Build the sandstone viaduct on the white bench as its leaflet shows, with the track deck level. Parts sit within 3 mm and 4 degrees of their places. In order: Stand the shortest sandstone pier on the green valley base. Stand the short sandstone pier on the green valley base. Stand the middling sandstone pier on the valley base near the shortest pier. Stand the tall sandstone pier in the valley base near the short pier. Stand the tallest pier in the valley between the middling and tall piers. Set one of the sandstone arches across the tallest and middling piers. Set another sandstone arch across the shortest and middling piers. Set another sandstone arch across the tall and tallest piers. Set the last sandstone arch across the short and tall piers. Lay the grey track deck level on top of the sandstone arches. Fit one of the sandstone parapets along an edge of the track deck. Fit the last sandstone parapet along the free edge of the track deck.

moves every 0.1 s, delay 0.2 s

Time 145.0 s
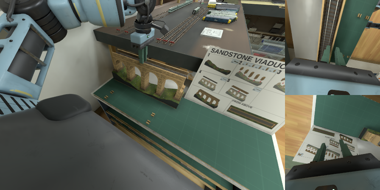C550 R613540301501600501400501504044e612511228 L500561360500600499446500416017e428515333 E533550

L467466507500500500540
L468468508500500500540
L474473506500500501540e487485490
L480480504500500501532e490484490
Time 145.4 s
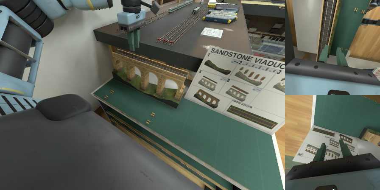C549 R613540301501600501400501504044e612511228 L491548362501600499447500415026e422511330 E533550

L489489502e495490494
hold
L500500501
hold
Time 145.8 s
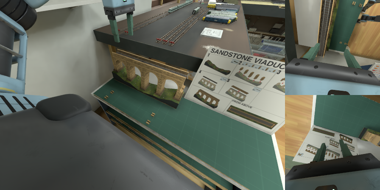C549 R613540302501600501400501504044e612511228 L480538364501600499446500416080e417506327 E533550

hold
hold
hold
hold
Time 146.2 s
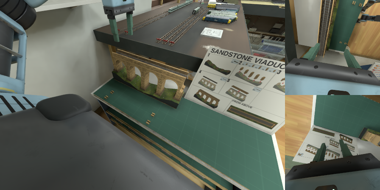C550 R613540301501600501400501504044e612511228 L480538364500600499446499416080e417505326 E533550

hold
hold
hold
hold
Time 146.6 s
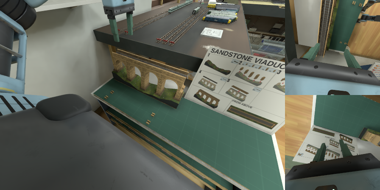C550 R613540301501600501400501504044e612511228 L480538364500600499446500416080e417505326 E533550

hold
hold
hold
hold
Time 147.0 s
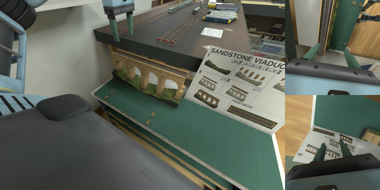C549 R613540301501600501400501504044e612511228 L480538364500600499446500416080e417505326 E533550

done
